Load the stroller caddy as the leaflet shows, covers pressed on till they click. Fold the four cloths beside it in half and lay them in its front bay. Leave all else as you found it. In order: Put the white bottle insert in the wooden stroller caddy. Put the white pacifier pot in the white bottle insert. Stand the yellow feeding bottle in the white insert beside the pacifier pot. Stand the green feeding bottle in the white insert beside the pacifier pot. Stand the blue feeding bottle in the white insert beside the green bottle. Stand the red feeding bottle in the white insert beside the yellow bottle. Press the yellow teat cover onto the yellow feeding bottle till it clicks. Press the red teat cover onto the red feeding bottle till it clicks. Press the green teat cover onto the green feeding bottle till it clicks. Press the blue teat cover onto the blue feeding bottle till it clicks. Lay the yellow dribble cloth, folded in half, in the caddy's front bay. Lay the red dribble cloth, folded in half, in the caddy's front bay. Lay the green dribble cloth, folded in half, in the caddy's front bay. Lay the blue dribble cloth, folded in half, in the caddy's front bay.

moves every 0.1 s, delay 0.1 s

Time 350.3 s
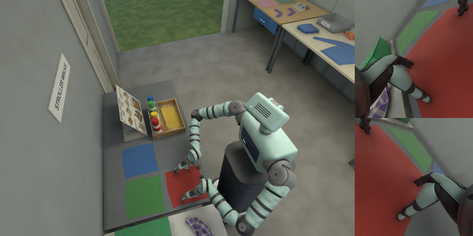C550 R488835404498600500403498475081t513490603i518589604m503590605e520776483 L499835358498600499597502525080t512511603i518411604m503411605e567780304

R500501500t500499500
L500502499t501500500
hold
hold
hold
Rm501500500
Lt500499500
Lm501498500
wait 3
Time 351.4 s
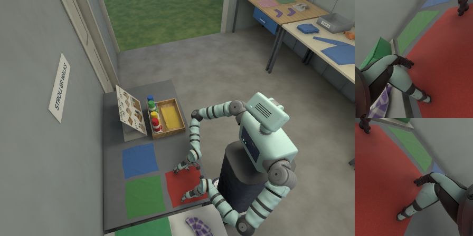C550 R488836404498600500403498476081t513489603i518589604m503590605e520776483 L499835357497600499597503525080t513510603i518411604m504411605e567780304

Lt500498500
hold
Lt500497500m500498500
hold
Lt501497500
hold
Lt501498501
L500501500m500497500
Lt501499500
Lt501499500
Lm501497500
Rm501501500 Lt501499501
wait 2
Lt500499500
